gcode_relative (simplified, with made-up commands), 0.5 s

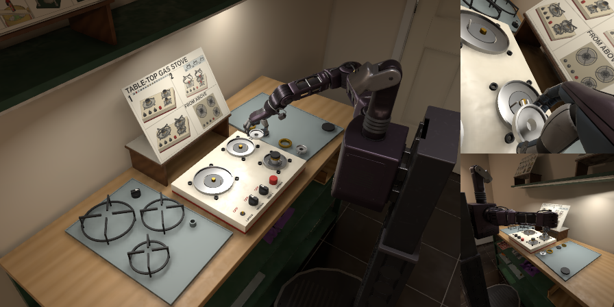R 493 -224 920, 1 -1 -100, 92 40 0, 51, tips 13 8 104, 20 71 106, 5 72 105, -9 35 47, -18 35 43. Base. Camera 0 966 1873, 35 -69 -64, -89 -46 0

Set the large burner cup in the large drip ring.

G91 G1 X0.2 Y-0.1 Z-0.2 A0.0 B0.0 C0.0 S36.3
M100 (base) 9.6 53.3 -0.1
